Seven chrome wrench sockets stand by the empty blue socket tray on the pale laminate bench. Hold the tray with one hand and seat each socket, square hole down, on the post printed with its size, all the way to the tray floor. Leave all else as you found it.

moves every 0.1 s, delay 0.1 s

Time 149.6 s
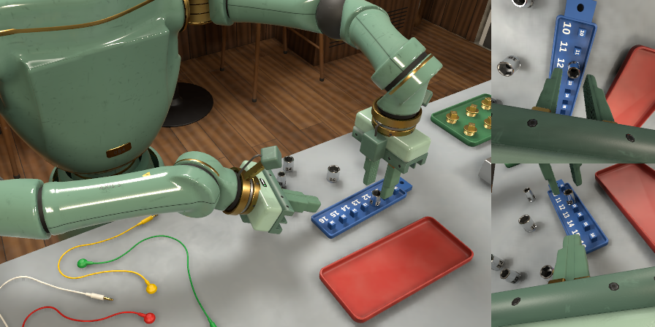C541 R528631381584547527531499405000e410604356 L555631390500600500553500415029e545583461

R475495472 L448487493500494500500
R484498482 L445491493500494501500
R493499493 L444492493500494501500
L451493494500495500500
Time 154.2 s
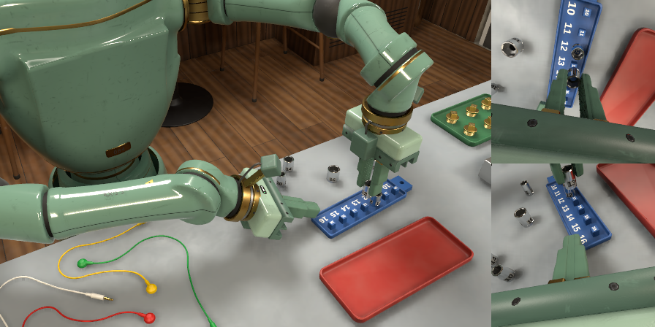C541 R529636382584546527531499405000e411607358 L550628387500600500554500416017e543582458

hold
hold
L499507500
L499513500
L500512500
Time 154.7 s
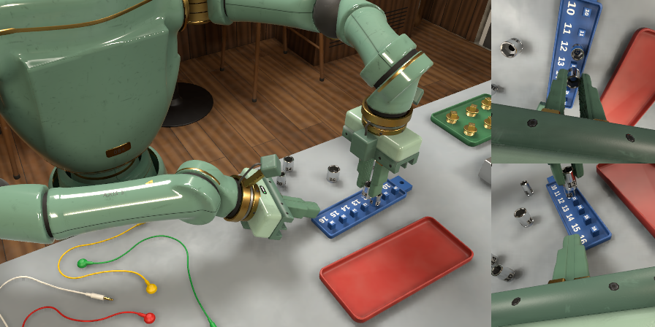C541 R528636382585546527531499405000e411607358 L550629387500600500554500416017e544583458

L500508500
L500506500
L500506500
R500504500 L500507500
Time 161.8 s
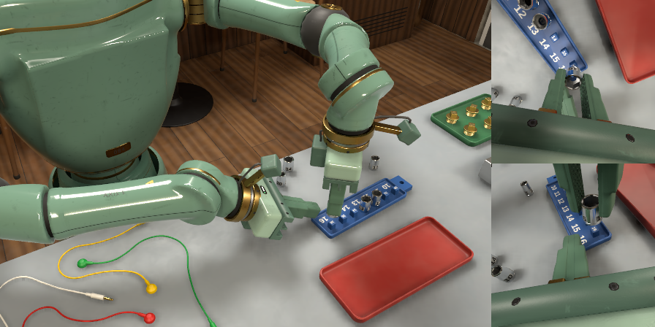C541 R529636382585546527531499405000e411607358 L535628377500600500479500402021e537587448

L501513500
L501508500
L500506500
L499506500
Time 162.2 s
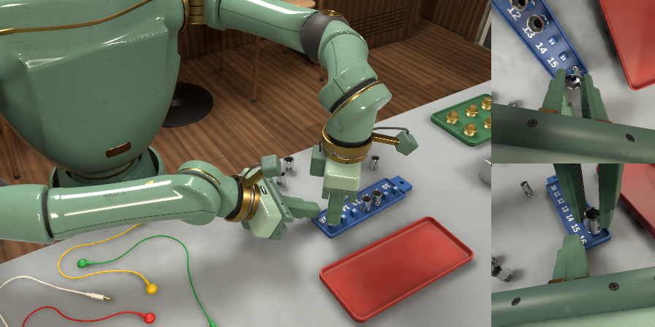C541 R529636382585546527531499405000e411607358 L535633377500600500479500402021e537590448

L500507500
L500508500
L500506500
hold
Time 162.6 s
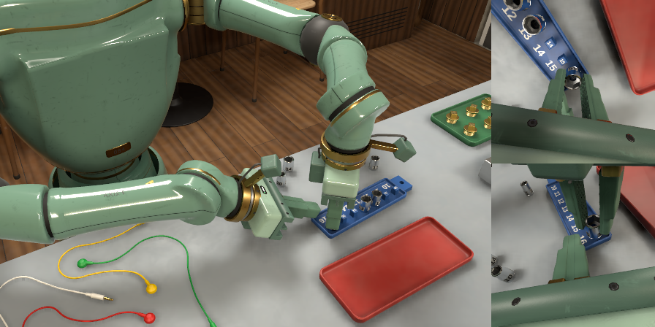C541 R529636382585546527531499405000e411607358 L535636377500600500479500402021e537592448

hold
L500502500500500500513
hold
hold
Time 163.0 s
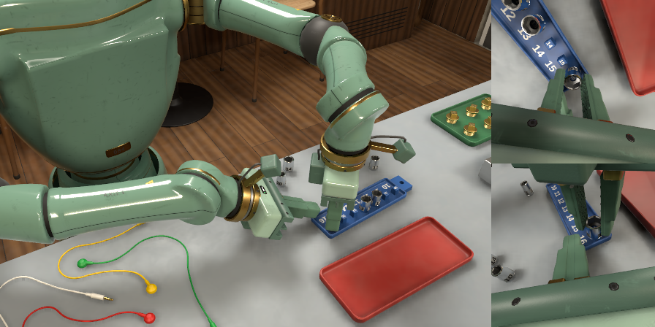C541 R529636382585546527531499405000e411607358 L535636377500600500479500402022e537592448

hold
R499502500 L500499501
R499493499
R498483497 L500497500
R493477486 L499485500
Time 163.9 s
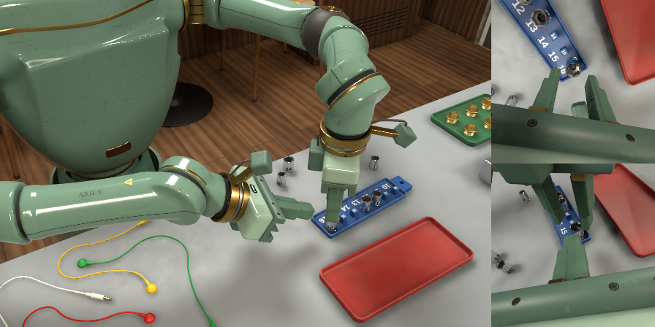C541 R525628374584547527531499405000e405603354 L534630377500600500481500402034e537587448

R480499461 L476492503500482500500
R484499469 L475495503500481501500
R489499478 L475495503500481501500
R494499489 L476495504500482500500
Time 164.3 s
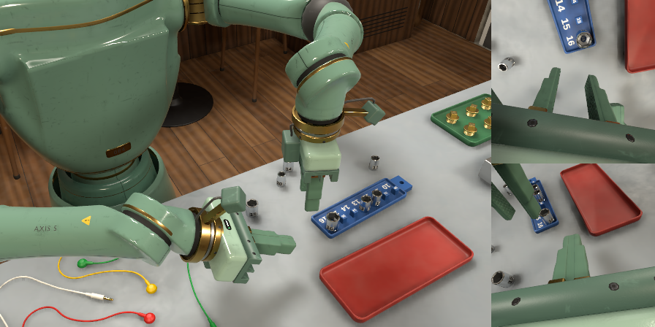C541 R516627357584547527531499405000e398605352 L524625378500600500506500400034e537581448

L476495503500482500500
L475496503500482501500
L476495503500482501500
L476496504500482500500
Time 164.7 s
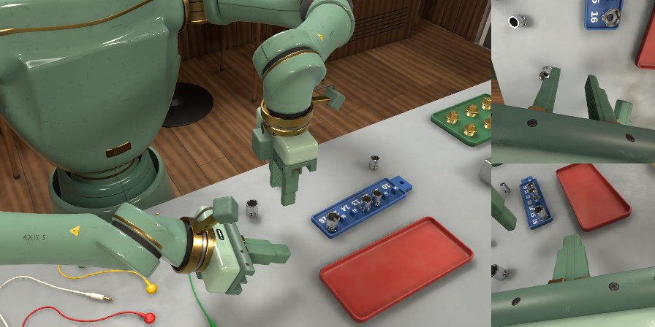C541 R514627353584547527531499405000e397605352 L513622379500600500537500407034e536576447

L476495503500482500500
L477495502500483501500
L480496503500485501500
L487497502500490500500
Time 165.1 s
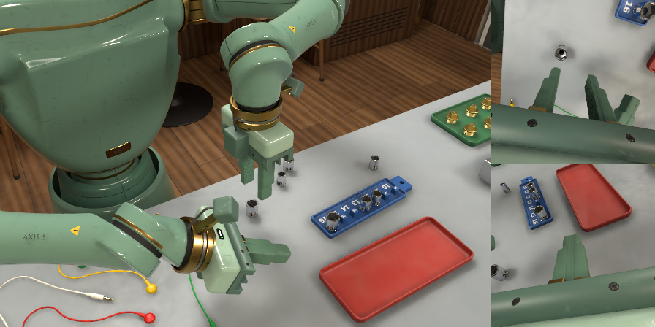C541 R514627353584547527531499405000e397605352 L503621380500600500560500420034e533571446

L495499501
hold
hold
L502507504500494501500
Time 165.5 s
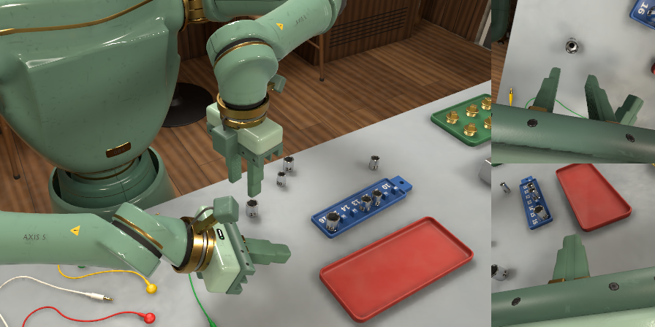C541 R514627353584547527531499405000e397605352 L499620380501600500567500426034e532569445

L504515507500486501500
L505519509500483500500
L505519509500483500500
L504520508500483500500
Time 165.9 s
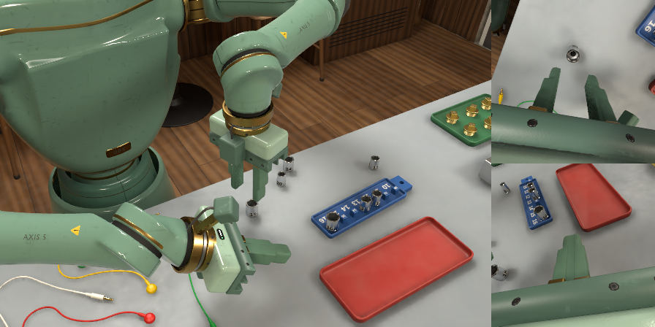C541 R514627353584547527531499405000e397605352 L501625382500600500576500435034e534571447

L504520507500482500500
L502519504500483500500
L500517502500485500500
L499511501500491500500
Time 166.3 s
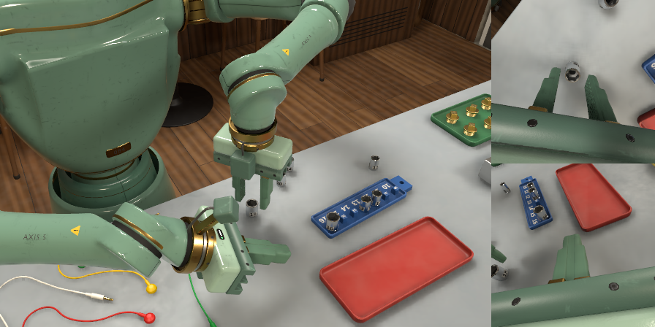C541 R514627353584547527531499405000e397605352 L503634385500600500592500460034e537574449

hold
hold
L500499501500501500466
hold
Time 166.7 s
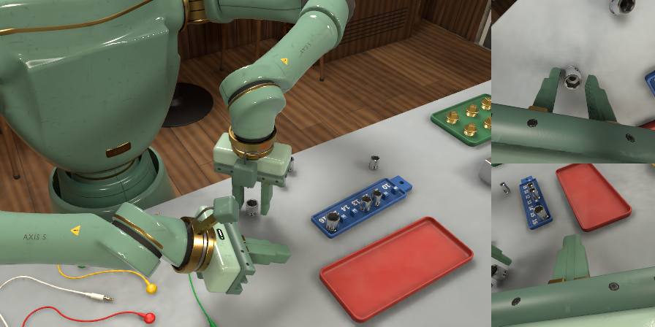C541 R514627353584547527531499405000e397605352 L502637385500600500595500468034e537575449

hold
hold
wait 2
L499487500500504500500
L501476500500509500500
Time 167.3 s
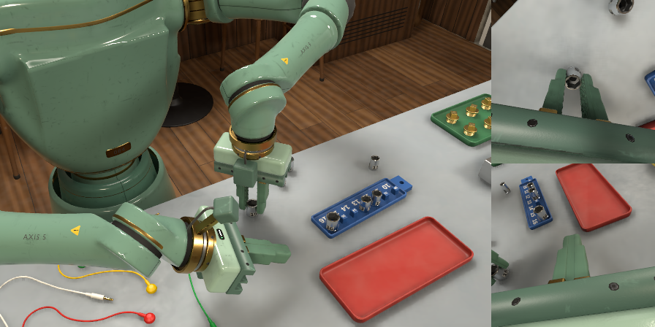C541 R514627353584547527531499405000e397605352 L503637385500600500594500467020e537575449

L507472500500513500500
L516475499500516500500
L529484496500517500500
R501500503 L538494495500517499500
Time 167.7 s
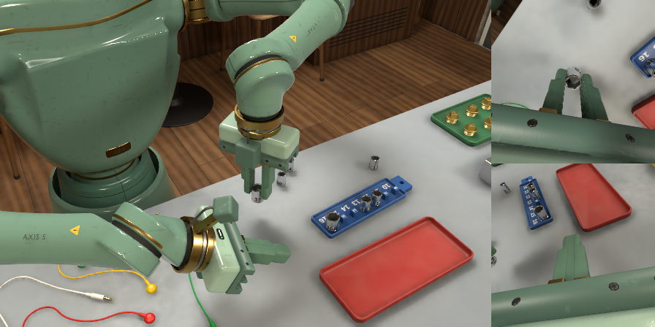C541 R514627353584547527531499405000e397605352 L505628385500600500588500453020e537571451

R506500514 L543499494500517499500
R513499527 L544500494500517499500
R520499539 L544501495500517500500
R523499548 L543503495499516499500
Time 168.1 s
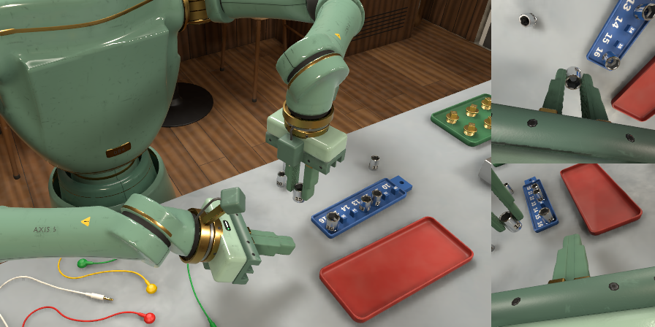C541 R517627358584547527531499405000e399604352 L524626382500600501571501430020e539575453

R523500549e524490508 L535506496499514499500
R521503544 L525507497500510499500
R514513530 L513504498500506499500
R506522515
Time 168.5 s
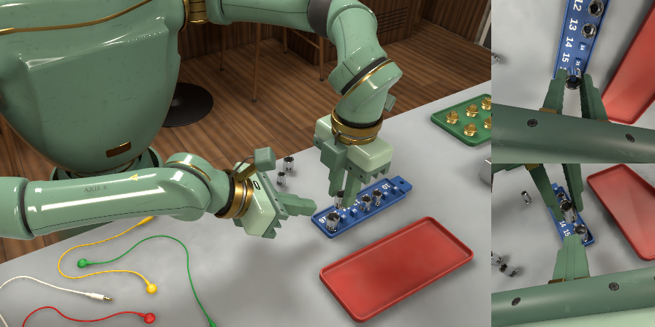C541 R527628378584547527531499405000e409601356 L539628380499600500555501417020e540580452

R502520506
R500514502
R499507500 L500499501
hold
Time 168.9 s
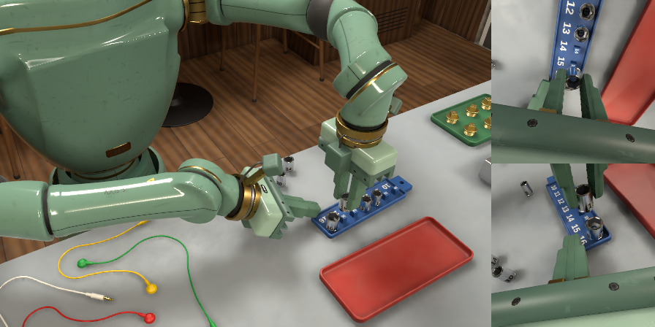C541 R529636382584547527531499405000e411606358 L540628380500600500553500415020e540581452

hold
hold
L500506500
L500512500
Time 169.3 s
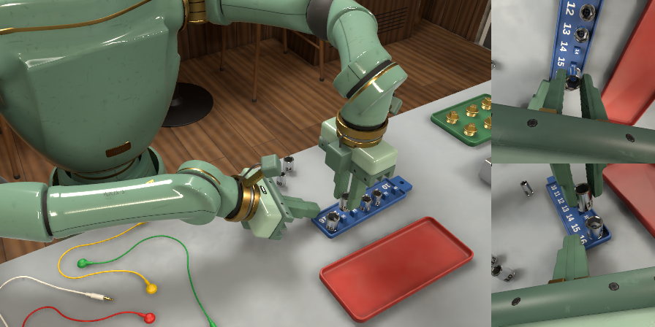C541 R529636382585546527531499405000e411606358 L540629380500600500554500416020e540581452

L500512500
L500508500
L499506500
L500506500
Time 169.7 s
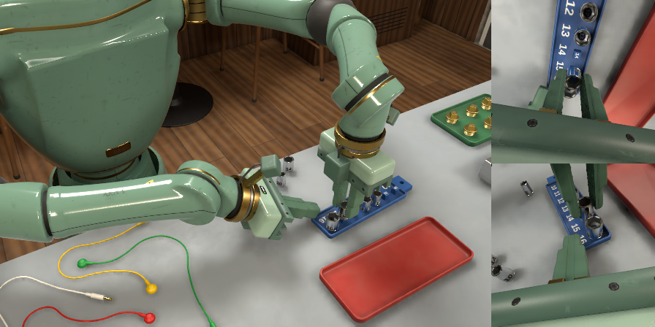C541 R529636382585546527531499405000e411606358 L540633380500600500554500416020e540583452

L500508500
L500509500
hold
hold
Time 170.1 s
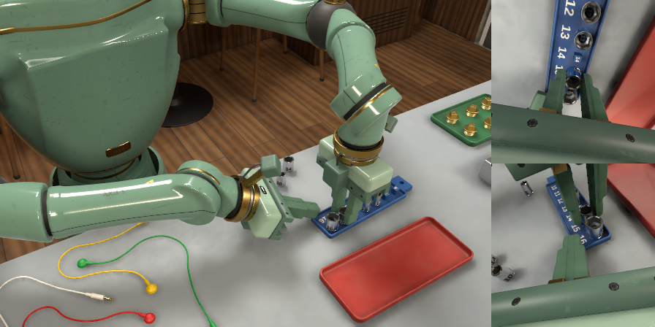C541 R529636382585546527531499405000e411606358 L540636380500600500554500416020e540585452

hold
L500502500500500500513
hold
hold
hold
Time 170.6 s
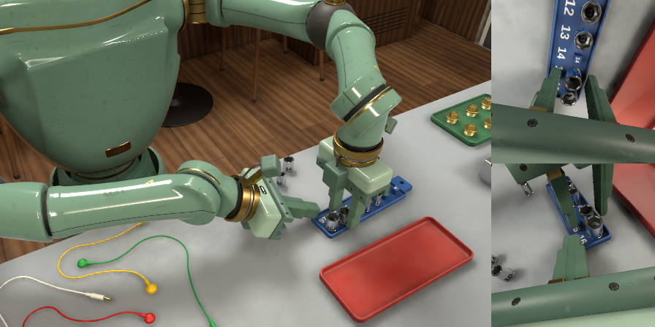C541 R529636382585546527531499405000e411606358 L540637380500600500554500416033e540586452

L500492501
L499479501
L493471508
L482472522
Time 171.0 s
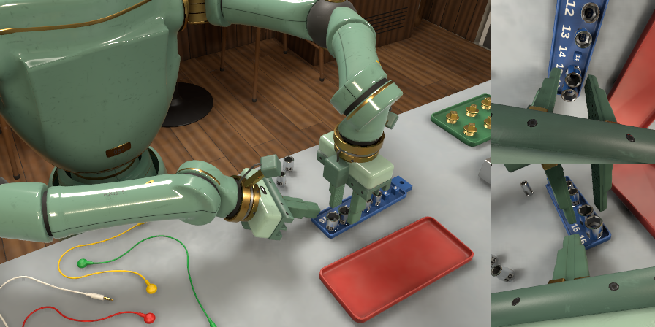C541 R529636382585546527531499405000e411606358 L540633380500600500554500416033e540584452

L474478534500501500500
L469485540
L467491542501501501500
L467492542501501501500
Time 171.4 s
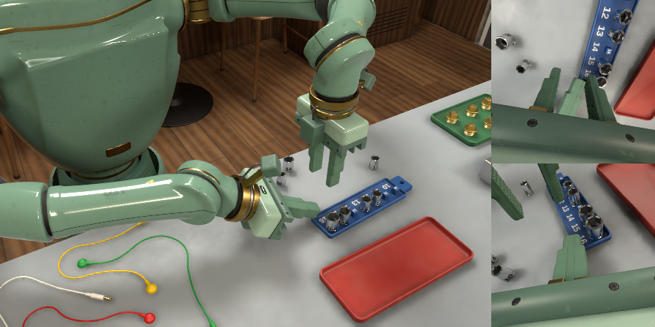C541 R529636382585546527531499405000e411606358 L530624392501600499553499415033e545577463

L470493538501501501500
L476494531
L484497520
L493499509
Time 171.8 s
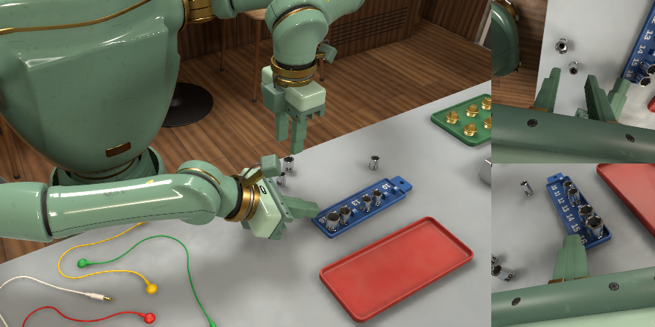C541 R529636382585546527531499405000e411606358 L518620408501600499552499414033e548573474

hold
hold
hold
L504511503
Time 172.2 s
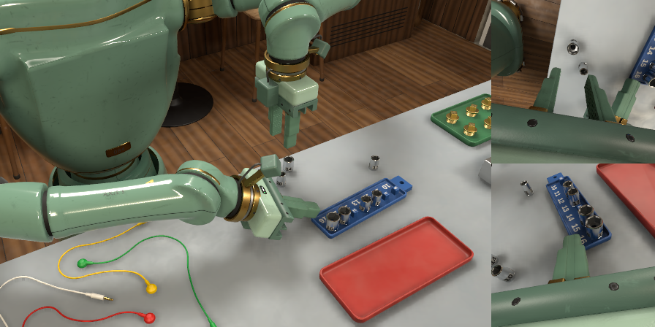C541 R529636382585546527531499405000e411606358 L516620410500600500552500414033e548573475

L508522507
L509528509
L508529508
L505527505
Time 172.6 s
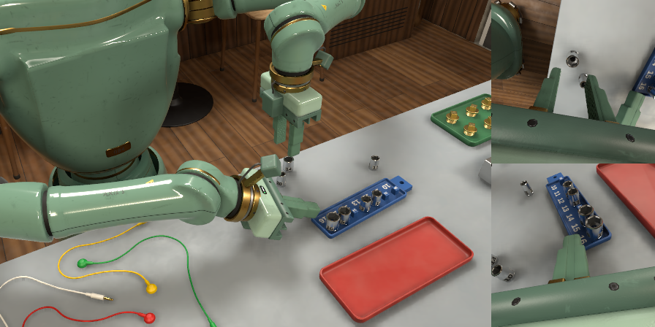C541 R529636382585546527531499405000e411606358 L519628413500600500552500414033e550578478

L502522502
L500511500
L500503500
hold
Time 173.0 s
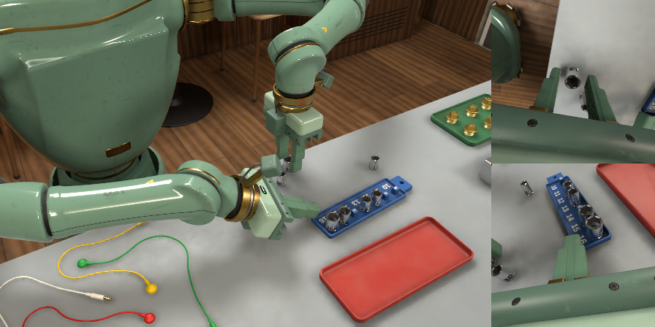C541 R529636382585546527531499405000e411606358 L520637414500600500552500414033e551583479

L500500500500499500467
hold
hold
hold
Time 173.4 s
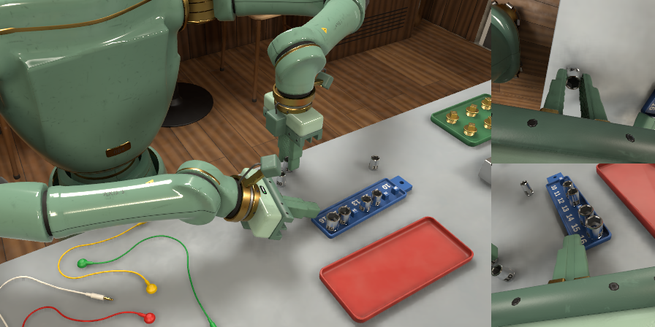C541 R529636382585546527531499405000e411606358 L520637414500600500552500415018e551583479

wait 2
L500485500
L502472498
L512471485
L523478472500499500500
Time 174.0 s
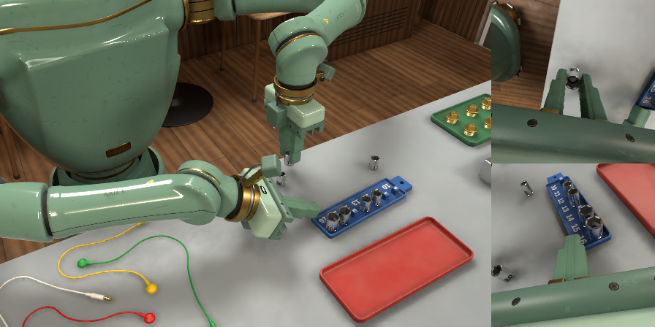C541 R529636382585546527531499405000e411606358 L520633414500600500552500415018e551580479

L531488463
L534496459
L535501457499499499500
L534503458
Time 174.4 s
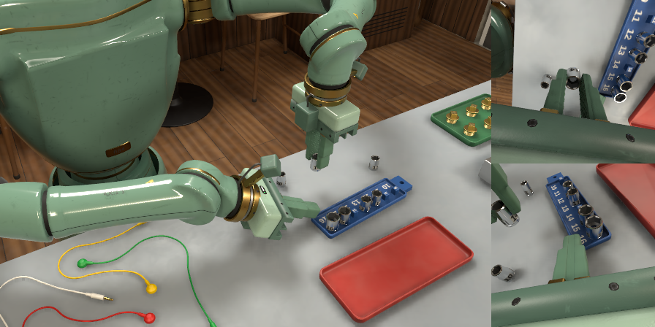C541 R529636382585546527531499405000e411606358 L532626399499600501553501415018e548578469

L528506467499499499500
L520508476
L511506487
hold
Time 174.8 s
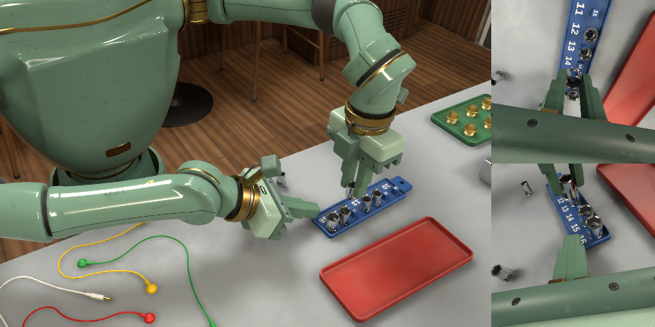C541 R529636382585546527531499405000e411606358 L544628384499600500554501416018e542581456

hold
hold
L500507501
L500513501500499500500
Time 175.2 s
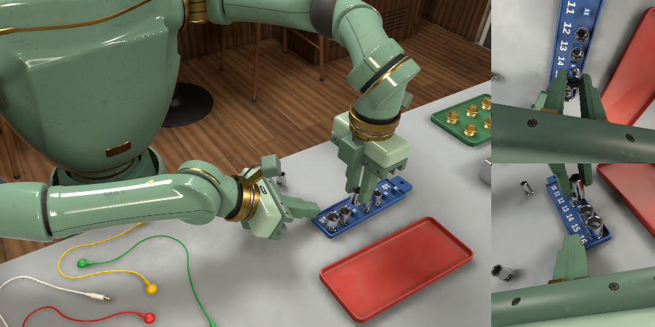C541 R529636382585546527531499405000e411606358 L545628383500600500554500416018e542581455

L500513500
L500508500
L500506500
L500506500
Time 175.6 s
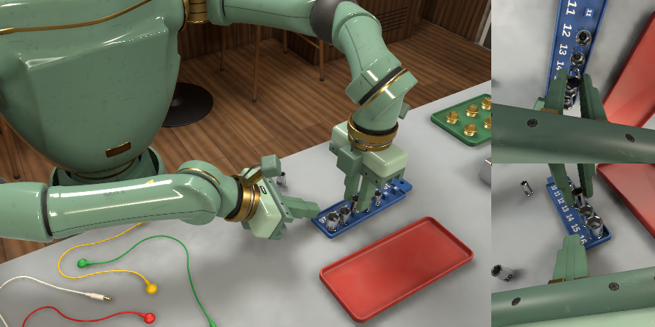C541 R529636382585546527531499405000e411606358 L545633383500600500555500417018e542584456

L500507500
L500508500
L500505500
hold
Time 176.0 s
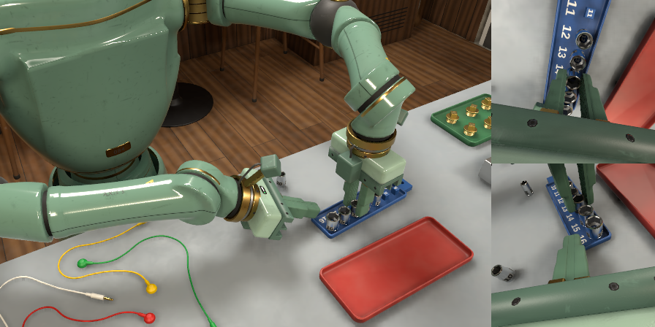C541 R529636382585546527531499405000e411606358 L545636383500600500555500416018e542586456

hold
L500501500500500500513
hold
hold
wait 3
